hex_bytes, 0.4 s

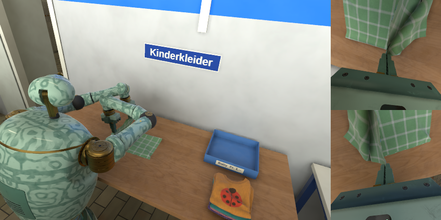R -273 728 947, 16 99 -6, 90 -17 -40, 2. L -201 727 1113, 21 98 -6, -89 22 40, 2. Base. Camera 1665, 3 51 86, 100 -6 0

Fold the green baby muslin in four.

7FC804802800800800FFF800800800800800800FFF7F531A7FB
